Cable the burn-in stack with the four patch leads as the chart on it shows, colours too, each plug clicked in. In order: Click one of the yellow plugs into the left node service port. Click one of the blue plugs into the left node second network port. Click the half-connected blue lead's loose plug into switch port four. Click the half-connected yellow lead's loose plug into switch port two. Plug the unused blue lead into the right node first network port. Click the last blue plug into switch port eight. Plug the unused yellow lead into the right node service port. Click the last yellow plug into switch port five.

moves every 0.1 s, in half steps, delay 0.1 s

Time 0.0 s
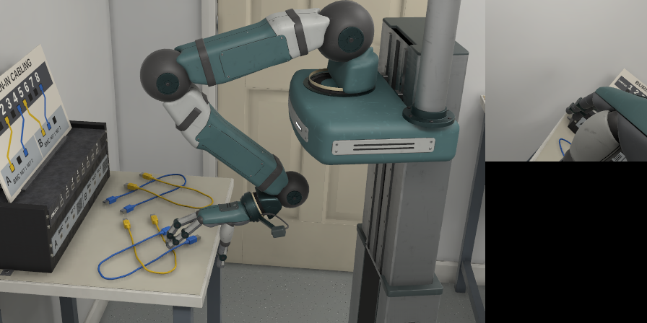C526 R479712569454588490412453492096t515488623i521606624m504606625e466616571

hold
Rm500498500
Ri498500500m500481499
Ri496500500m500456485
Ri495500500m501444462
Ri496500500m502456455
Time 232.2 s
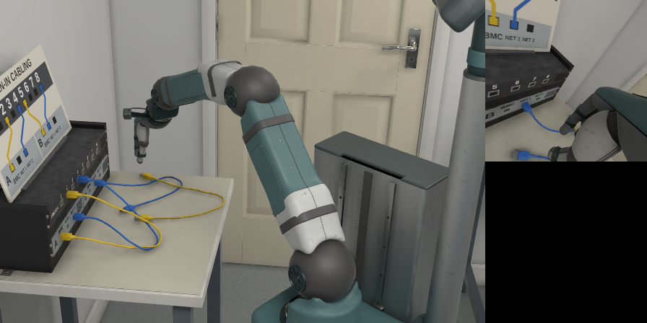C526 R438698655480598494470500596011t515529624i515566626m506543574e506620561

hold
hold
hold
hold
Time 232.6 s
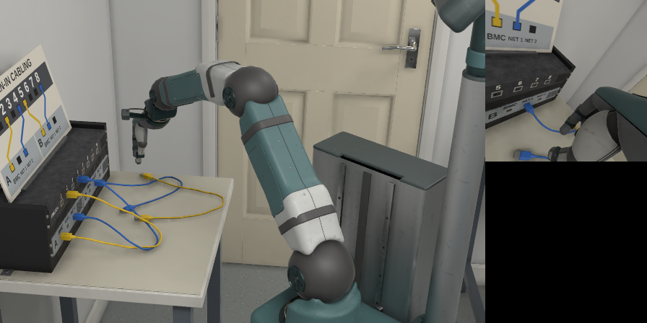C526 R437698654480598494470500595011t515529624i515566626m506543574e505620560

hold
R494538505502490493500
R485576510507480487500
R479590512507476484500
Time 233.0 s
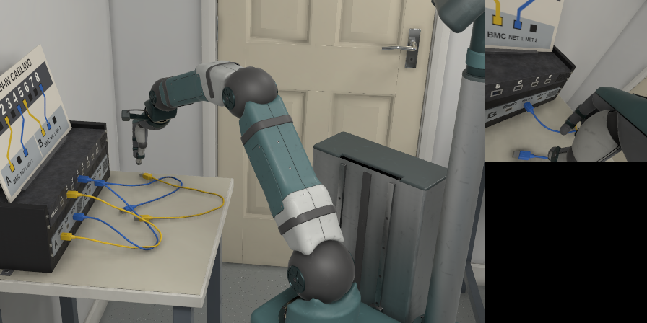C526 R437701655482598494467500595011t515529624i515566626m506543574e504621562

R482584509506476485500
R486574508507480487500
R486566508507482489500
R487556506505486491500
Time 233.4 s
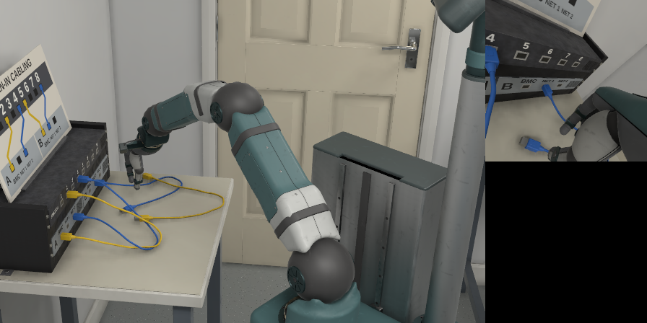C526 R434719657495600497452500588011t515529624i515566626m506543574e499631568

R490544503505488493500
R496524501
R500508500
R500500500500500500500
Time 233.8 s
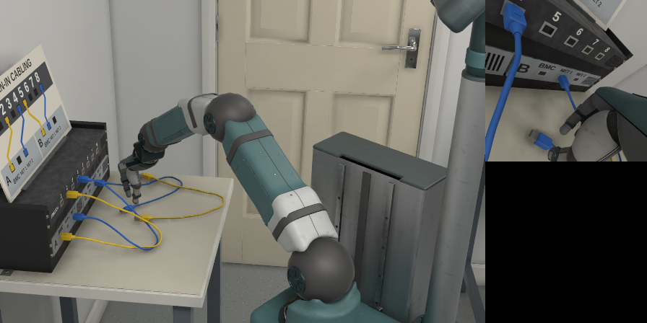C526 R432729658500600500444500583011t515529624i515566626m506543574e496637571

hold
R499502498
R493514498500498500500
R489528496502496499500
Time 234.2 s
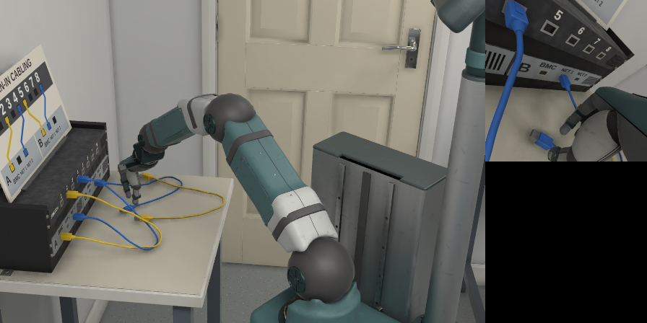C526 R432729658500600500444500583011t515529624i515566626m506543574e496637571

R488532494502496499500
R491524495
R496512498
R499504498500500500500
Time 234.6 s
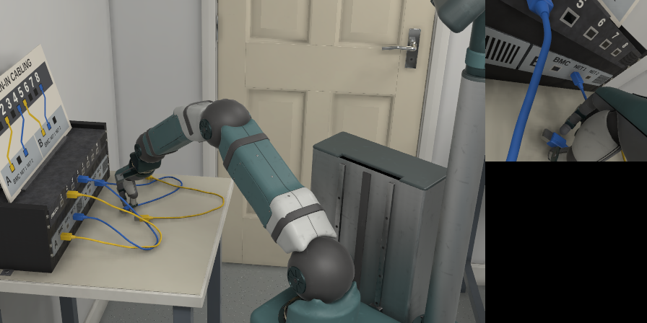C526 R429735657500600501442500581011t515529624i515566626m506543574e494640572

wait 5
Ri500499499
hold
Ri500499500
hold
hold
Rt500505500i500495500
hold
Ri500494500
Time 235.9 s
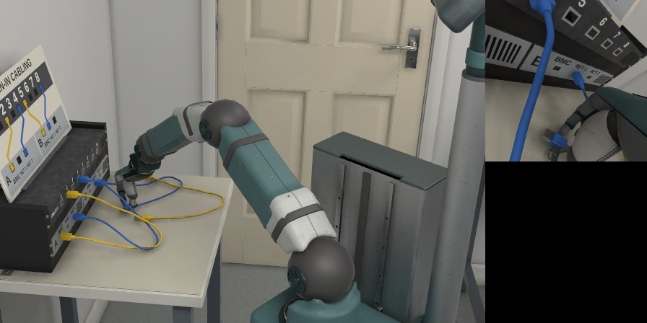C526 R429735657500600501442500581008t515530624i515563626m506544574e494641572

Rt500504500i501494500
Rt500499500i501494500
Rt501503499i501496498
Rt501507498i501493497m500500497
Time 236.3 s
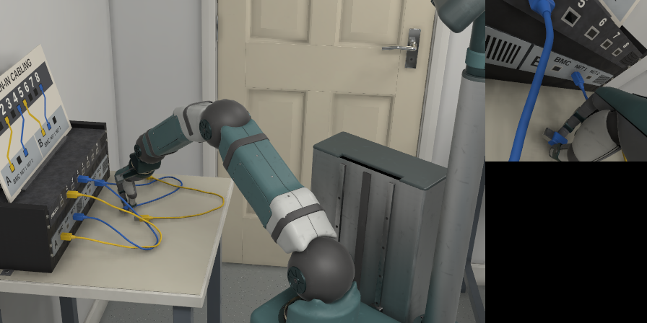C526 R429735657500600501442499581005t515532625i516559626m506544574e494641572

Rt501512496i501491496
Rm500500497
Rt501511497m500500497
Rm500500497
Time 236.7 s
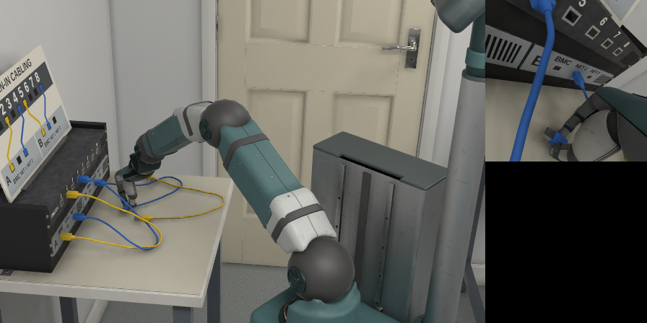C526 R429735657500600501442500581003t515533624i516558625m506544571e494641572

Rm500500497
Rm500500497
hold
Rm500500497
hold
Rm500500497
hold
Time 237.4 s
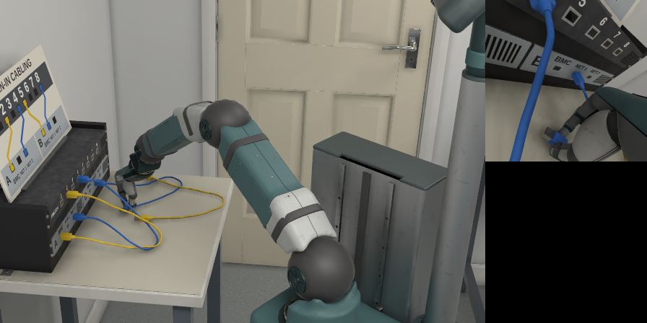C526 R429735657500600501442500581003t515533624i516559625m507544566e494641572

hold
R503500500493518511500t500508498i501492498m500501498
R506500501486538524500t500507498i501493498
R507500502485544530500i501494498
R507502502489542532500t501506498
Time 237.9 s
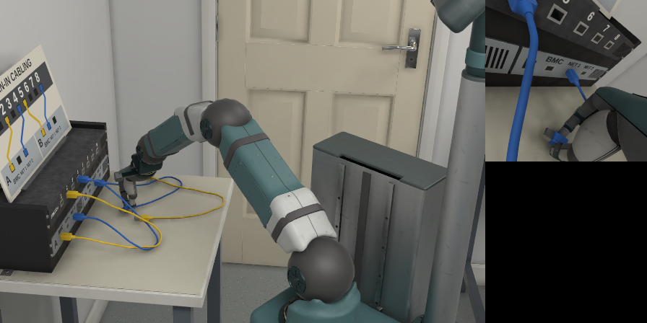C526 R429735657494600497450500587003t515534624i516559625m507545563e494640572

R507504499491542533500i501494498m500500501
R509504498492540535500t502505499
R507506497494538538500m500499502
R507506497497538541500i501494498
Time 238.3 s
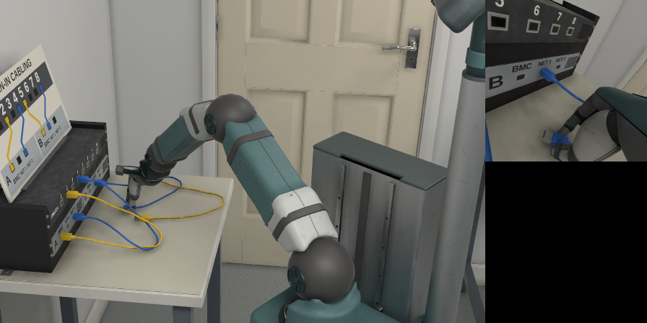C526 R430735657465594495484499599004t514534624i516560625m507545563e496637572

R506508495500534541500
R506510495502532544500m500500501
R506512495506528546500t503504499
R506512498507524543500
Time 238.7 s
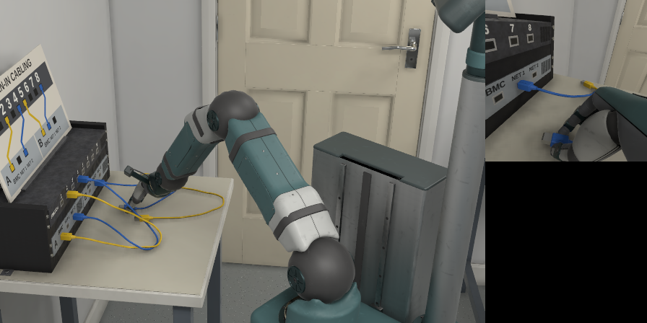C526 R430735657438578507511499599003t514534624i516560625m507544565e497636571

R504508499504514527500
hold
R500502500501500502500
R500502500
